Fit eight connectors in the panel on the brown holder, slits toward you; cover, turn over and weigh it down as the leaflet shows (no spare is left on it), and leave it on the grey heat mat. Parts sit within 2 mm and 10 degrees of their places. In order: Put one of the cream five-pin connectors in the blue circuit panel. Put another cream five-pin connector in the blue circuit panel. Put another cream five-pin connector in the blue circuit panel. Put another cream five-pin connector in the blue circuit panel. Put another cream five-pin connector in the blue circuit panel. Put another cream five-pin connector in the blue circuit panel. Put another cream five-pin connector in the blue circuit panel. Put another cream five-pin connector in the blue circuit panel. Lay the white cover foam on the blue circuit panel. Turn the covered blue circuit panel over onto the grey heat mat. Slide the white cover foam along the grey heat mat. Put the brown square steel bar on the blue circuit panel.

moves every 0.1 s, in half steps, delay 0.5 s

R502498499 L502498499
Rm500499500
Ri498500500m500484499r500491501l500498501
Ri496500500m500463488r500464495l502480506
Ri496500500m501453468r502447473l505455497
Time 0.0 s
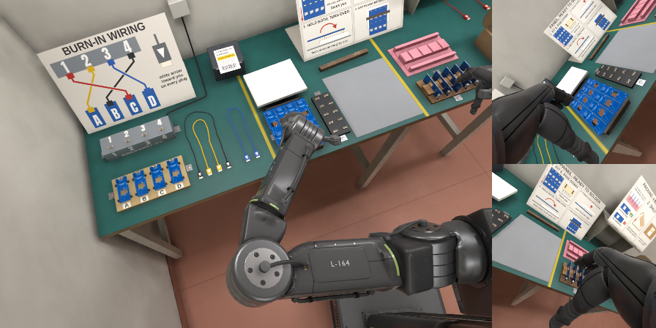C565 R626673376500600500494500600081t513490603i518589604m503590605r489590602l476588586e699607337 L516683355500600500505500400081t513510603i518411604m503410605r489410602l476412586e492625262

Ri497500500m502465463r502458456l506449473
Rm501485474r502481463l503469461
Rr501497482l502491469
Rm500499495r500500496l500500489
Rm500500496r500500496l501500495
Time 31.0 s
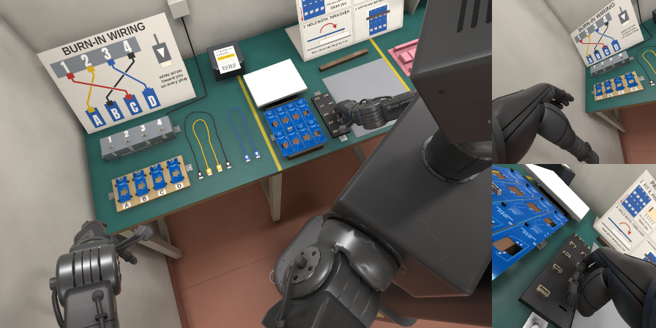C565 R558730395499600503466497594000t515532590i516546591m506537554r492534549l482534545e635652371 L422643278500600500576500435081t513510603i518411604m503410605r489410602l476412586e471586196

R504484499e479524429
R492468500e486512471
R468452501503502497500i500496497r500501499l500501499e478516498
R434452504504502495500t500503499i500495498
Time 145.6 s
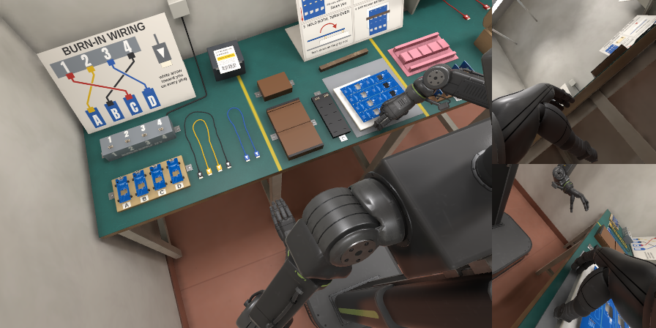C565 R597728390496600508410500457063t512502605i520576605m505577605r492534556l482533550e671669351 L506746320473558577520582446079t513506604i518415605m504415605r490414602l477416588e492680243

R471452579500558508500t500503500
R467464592500566508500t501505499i500497500m500496499
R465472598500572508500t500502500i500500501m500499500
R462474601500572508500t500506499i500498500m500497500
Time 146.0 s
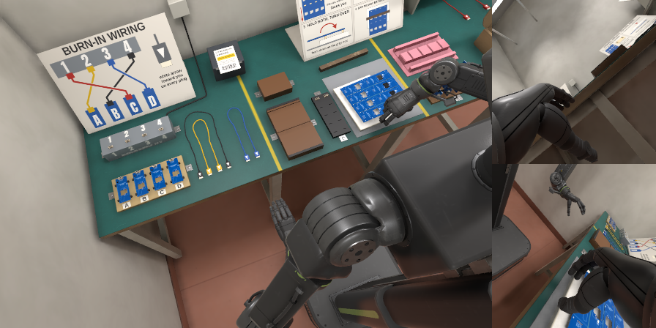C565 R597719389496600509409500458035t512515605i520561605m505562605r492534556l482533550e674666351 L507746320473557577520582446079t513506604i518415605m504415605r490414602l477416588e492680243

R462472601502574509500t500499500i500501500m500501501
R462472601502574509500
R462474599502574507500m500502500
R461476599502574507500
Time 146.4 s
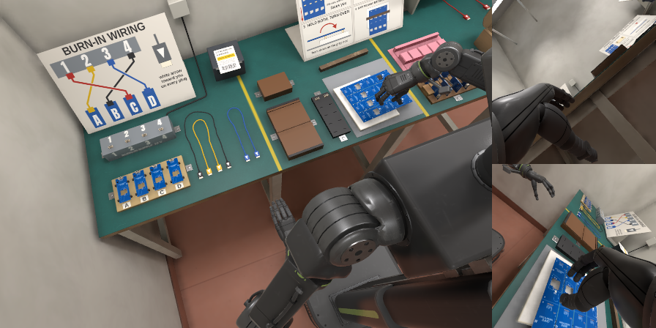C565 R592711403496600509401497490026t513520604i520558605m505558605r492534556l482533550e672665354 L506746320473558577520582446079t513506604i518415605m504415605r490414602l477416588e492680243

R461484599502574507500
R460496601498574506500
R461512605493574502500
R461526605489572501500
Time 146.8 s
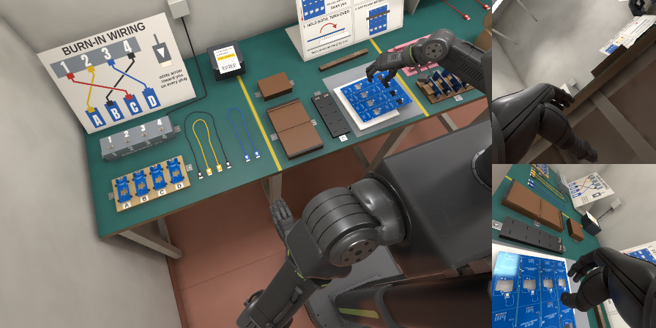C565 R586706421495599510406492534026t513520604i520559605m505559605r492534556l482533550e664669358 L506746320473558577520582446079t513506604i518415605m504415605r490414602l477416588e492680243

R465532592488562499500
R470530573490550499500
R481518542496532499500
R492508519
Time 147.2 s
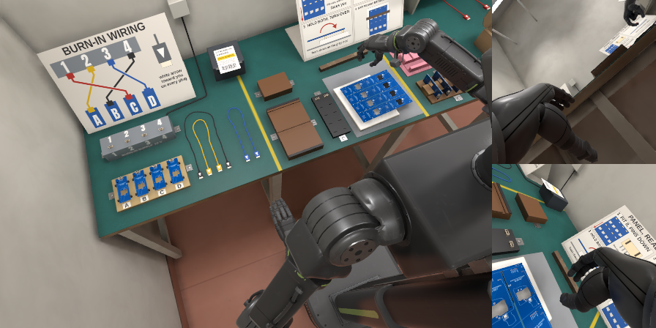C565 R580704439496599510430490570027t513520604i520559605m505559605r492534556l482533550e650674364 L506746320473558577520582446079t513506604i518415605m504415605r490414602l477416588e492680243

hold
hold
hold
hold
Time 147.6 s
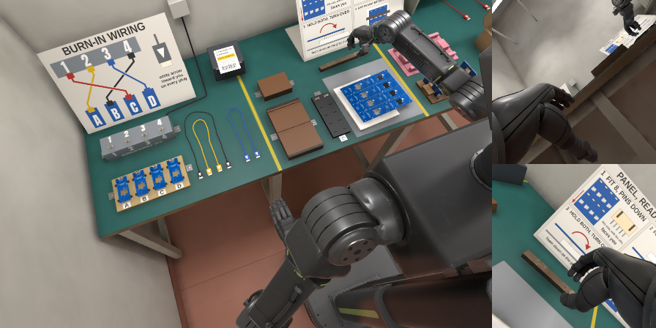C565 R574710455498600503459497591027t513520604i520559605m505559605r492534556l482533550e631673371 L506746320473558577520582446079t513506604i518415605m504415605r490414602l477416588e492680243

hold
hold
hold
hold
R493526510
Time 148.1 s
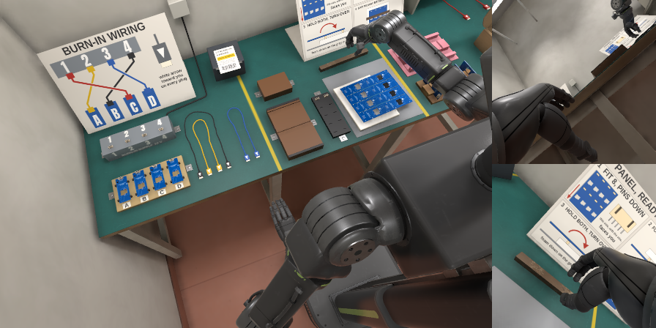C565 R574710456499600503462496593027t513520604i520559605m505559605r492534556l482533550e627672372 L506746320473558577520582446079t513506604i518415605m504415605r490414602l477416588e492680243

R483554524
R478574531498498499500
R479574527
R487568517
R494560507t500502500i500498500m500497500
R500538500t500505500i500495500m500495500
hold
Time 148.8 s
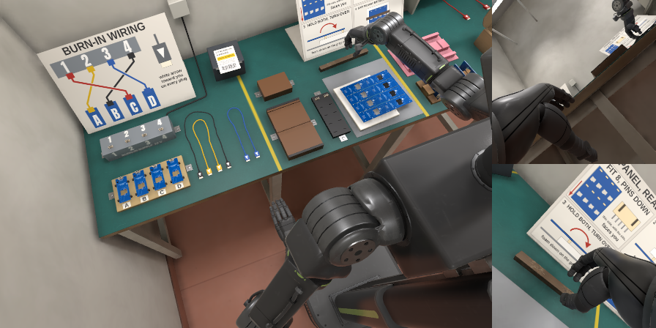C565 R572714458499600503462497593027t513519604i520559605m505559605r492534556l482533550e624672373 L506746320473558577520582446079t513506604i518415605m504415605r490414602l477416588e492680243

R501504498t500504500i500495500m500495500
Rt500503500i500495500m500495500
Rt500503500i500499500m500501500
Rt500503501i500501500m500501500
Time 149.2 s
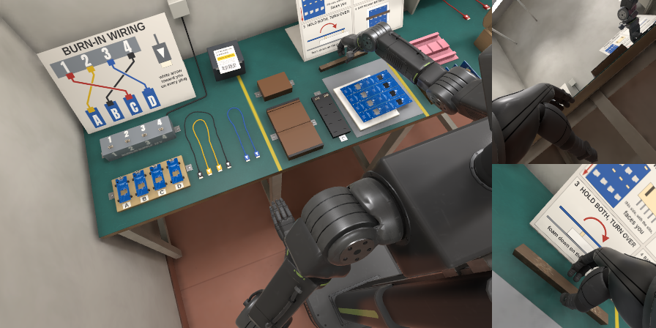C565 R570727462499600502462498592027t513520604i520559605m505559605r492534556l482533550e615668375 L506746320473558577520582446079t513506604i518415605m504415605r490414602l477416588e492680243

Rt499500500i500499499m500499499
Rt501512496i499490497m500491497r500500499l500500499
Rt503526488i498483494m499484493r500500497l500500498
R502496499t505534480i497479491m499480490
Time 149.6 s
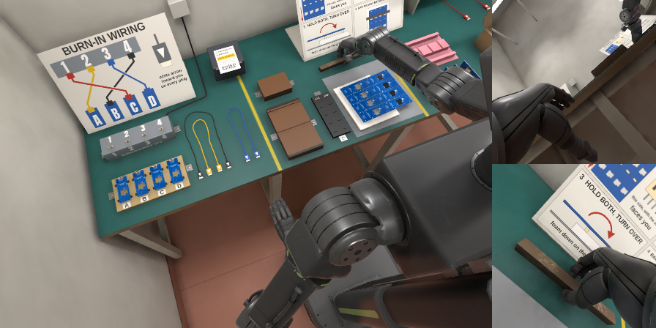C565 R570729462499600503462497592016t513525604i520554606m505554606r492534556l482533550e614668375 L506746320473558577520582446079t513506604i518415605m504415605r490414602l477416588e492680243

R503486497l501500498
R501470496t505534481i494480492r500500498l501501498
R502444492t504536480i491483493r500500498
R505424485502498501500t507537479i491485494r500500498l500500498
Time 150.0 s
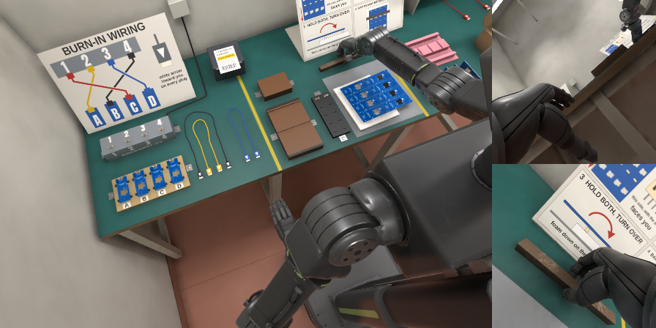C565 R570729462499600503462497592014t513527604i520553605m505554605r492534555l482533550e614668375 L506746320473558577520582446079t513506604i518415605m504415605r490414602l477416588e492680243

R511414470502488501500
R513420456500474500500i496482491m502483491r500500498l500500498
R518444447500458500500
R519470443498446501500t502533481i501478490m502485492r500501498l500501498
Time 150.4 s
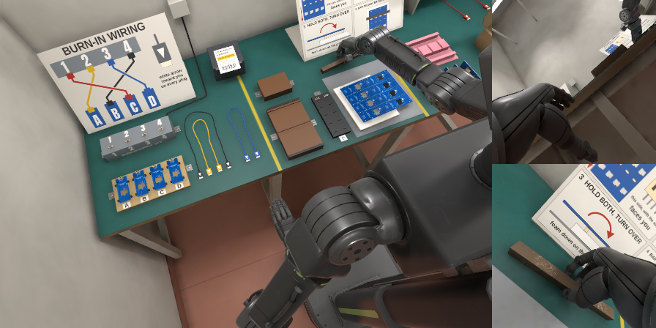C565 R570728462499600503462497592011t512526604i526548604m503551605r492533552l482533547e615669375 L506746320473558577520582446079t513506604i518415605m504415605r490414602l477416588e492680243

R520488439498438501500t497532482i504477490m502487493
R520496437498434501500t492530483i502475489m501489494
R520498437500434500500
R520498437499434502500t491531482i499476489m499488493r500501499l500501499
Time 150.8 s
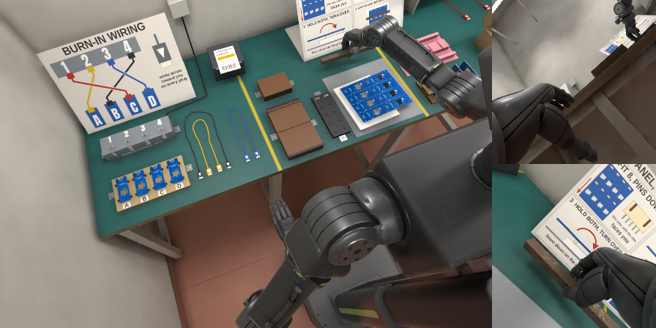C565 R571715458499600504456496590010t516529603i515553606m502549604r492533550l482533545e624672373 L506746320473558577520582446079t513506604i518415605m504415605r490414602l477416588e492680243

R519498437499434502500
R519500435498434501500t496533481i497479490m501484491
R519500437499434502500
R520498437500434500500t502533482i498481492m502480489r499501499
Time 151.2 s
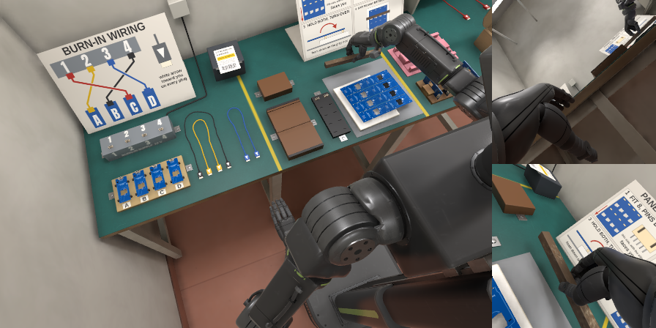C565 R574712447498600502429497570008t522531603i517554606m505548604r492534548l482534543e635673371 L506746320473558577520582446079t513506604i518415605m504415605r490414602l477416588e492680243

R518500439500434500500e526482505
R520502439498436499500t505534482i495484493e530470513
R520510437498440501500t508535481i492489495m500480489e533466514
R522518433498446501500t513535481i494491495e535468510
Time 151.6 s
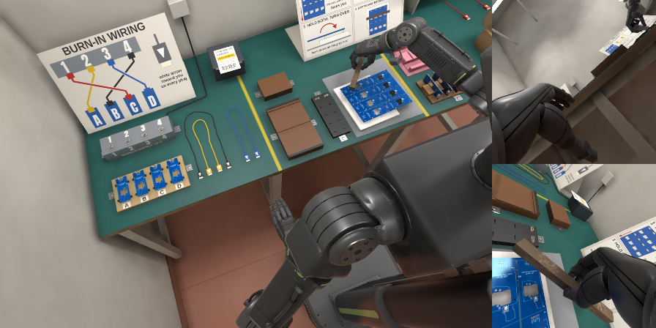C565 R577713437497600502407497538011t511528603i519551605m502552606r492535547l482535543e643673369 L506746320473558577520582446079t513506604i518415605m504415605r490414602l477416588e492680243

R521528435498454501500e532476505
R518528445500462500500t516534482i497488494m499478488e524482503
R513520464500476500500e514490502
Re506494502
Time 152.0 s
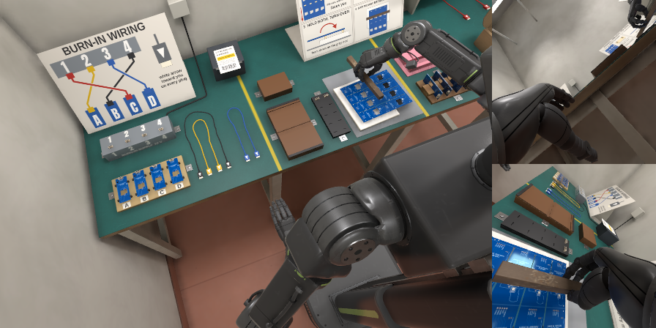C565 R580714426497600501400497500008t503528603i523544603m505553606r491536547l482535542e648670369 L506746320473558577520582446079t513506604i518415605m504415605r490414602l477416588e492680243

Rt514535481i499485493m498480489
hold
hold
R491498495496508499500i498482492m498482490
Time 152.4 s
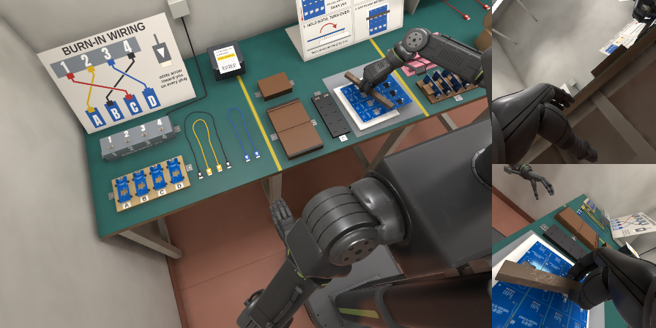C565 R583718415497600499404497471010t504528603i520547604m505553606r491536547l482535542e654666370 L507746320473558577520582446079t513506604i518415605m504415605r490414602l477416588e492680243

R485500494492516498500
R481504492490520497500
R485508494492516498500
R491512495496510499500
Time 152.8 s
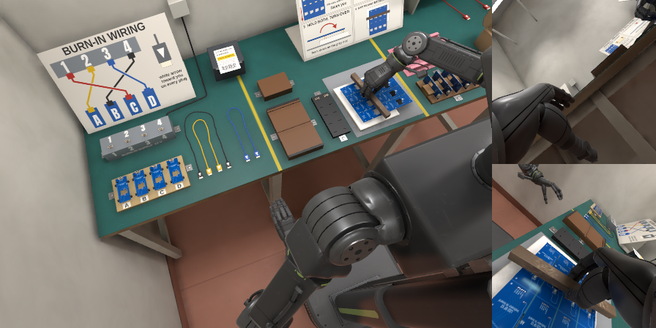C565 R584720413497600499406497466011t510527604i518550605m506551606r491536547l482535542e654665370 L506746320473558577520582446079t513506604i518415605m504415605r490414602l477416588e492680243

R497514495
R501510498
hold
hold
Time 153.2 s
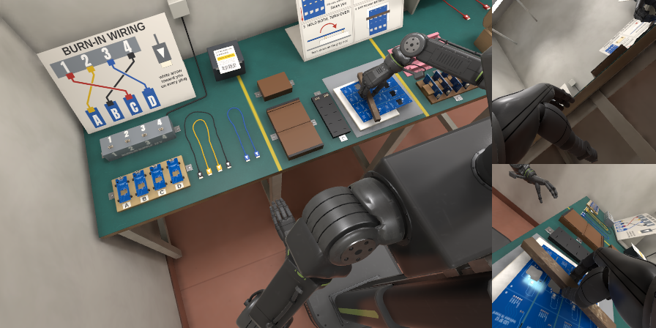C565 R582721413498600496404497473011t515527604i515550605m507550605r491536547l482535542e653666370 L506746320473558577520582446079t513506604i518415605m504415605r490414602l477416588e492680243

Rt503536480m497485492
hold
R501500498
R501494498
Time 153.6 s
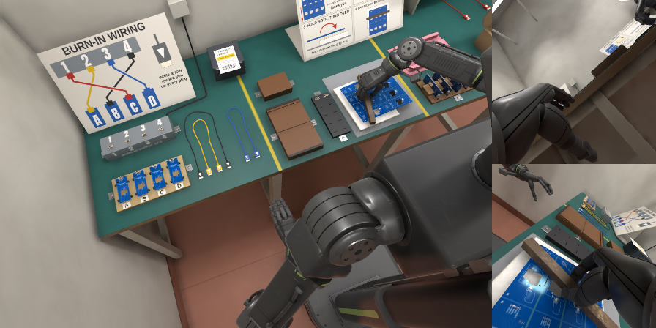C565 R581723412498600494403497477011t515527604i515550605m507549604r491536547l482535542e653667369 L506746320473558577520582446079t513506604i518415605m504415605r490414602l477416588e492680243

R501488498
R501488498501496498500
R500490500500490500500t502536479
R500492500500486500500
R500494500500484500500
R500496500500484500500
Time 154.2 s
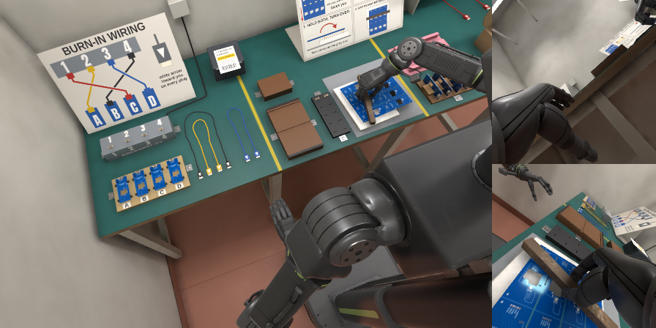C565 R581723412498600494403497477011t515527604i515550605m507549604r491536547l482535542e652667369 L506746320473558577520582446079t513506604i518415605m504415605r490414602l477416588e492680243

R500496500500486500500e492488514
R500496500502486501500
R501496498502486501500e493484517
R500494500500484500500
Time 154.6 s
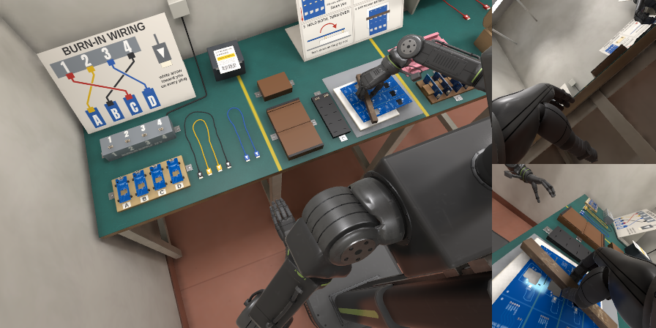C565 R581722412499600494404497473011t513527604i515550605m507550605r491536547l482535542e652666370 L506746320473558577520582446079t513506604i518415605m504415605r490414602l477416588e492680243

R500494500500484500500e487484517
R500496500500486500500t503536480m497484491
R498498499501486498500e490486514
R499504498
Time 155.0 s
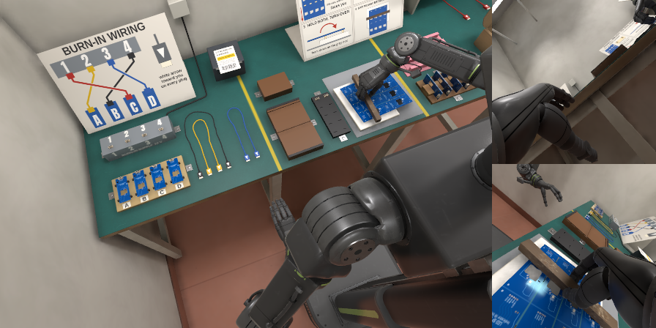C565 R581722413499600494407497464011t513527604i515550605m507550605r491536547l482535542e650665372 L506746320473558577520582446079t513506604i518415605m504415605r490414602l477416588e492680243

R501508498e495490509
Rm497483490e498494506
hold
hold
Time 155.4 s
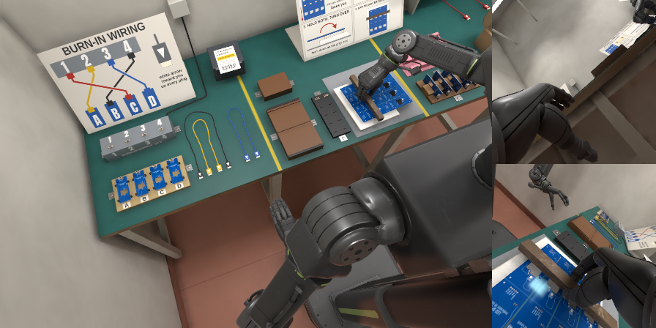C565 R581722413500600494410497456011t513527604i515550605m507550605r491536547l482535542e648663374 L506746320473558577520582446079t513506604i518415605m504415605r490414602l477416588e492680243

R500502500i502481491m500484492
hold
Ri501482492m501485492
R503500497i498487494
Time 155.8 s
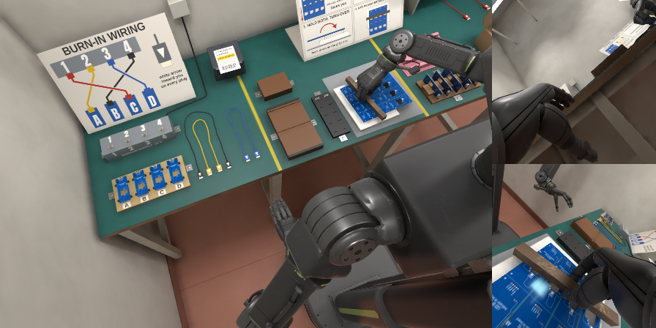C565 R581723413501600494412498452011t510527604i515550605m506550605r491536547l482535542e647661376 L506746320473558577520582446079t513506604i518415605m504415605r490414602l477416588e492680243

R506500495i496489496e506492502
R506500495i496491497m497481490e507488504
R506500495t507535480i496488496m496480489e507488506
Ri497487495e505492504
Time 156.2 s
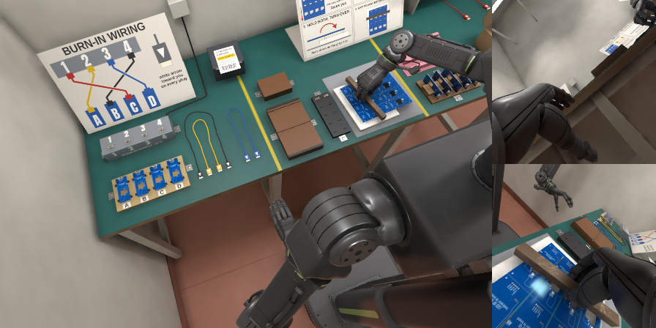C565 R581723413501600494412498452011t510527604i520550605m503550605r491536547l482535542e647661376 L506746320473558577520582446079t513506604i518415605m504415605r490414602l477416588e492680243

hold
hold
hold
R501496498t509535480m498481489
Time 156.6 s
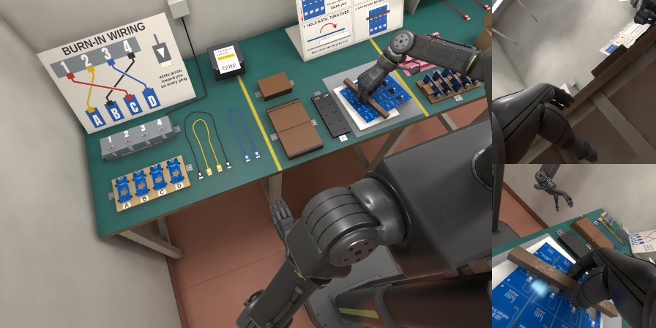C565 R581723413501600494412498452011t510528604i521550605m507551605r491536547l482535542e648660377 L506746320473558577520582446079t513506604i518415605m504415605r490414602l477416588e492680243

hold
hold
Rt509535480i496487494m499482490
R501496498
hold
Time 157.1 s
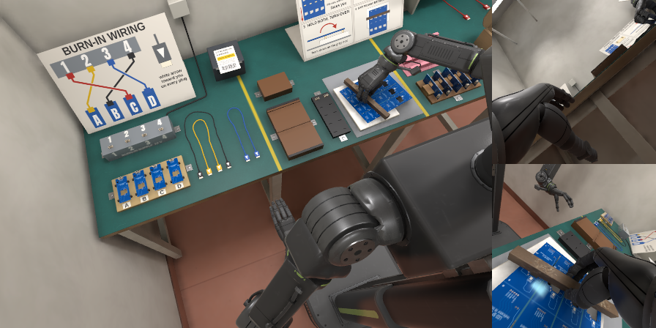C565 R581723413501600494412497452011t510528604i522550605m506551605r491536547l482535542e648659377 L506746320473558577520582446079t513506604i518415605m504415605r490414602l477416588e492680243

Rt510535479i497485493
hold
R501500498t506526488i498488496m499487494
Rt501508498i500496499m500496499
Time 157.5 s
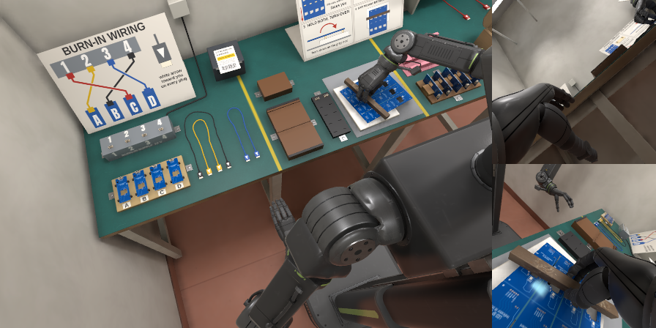C565 R582723412501600494412498452011t510528604i521550605m505552605r491536547l482535542e648659377 L506746320473558577520582446079t513506604i518415605m504415605r490414602l477416588e492680243

Rt498499500i500499500m500501500
Rt498499500i500500499m501502500
Rt498499500i500501500m500503500
Rt499499499i500502500m500503500
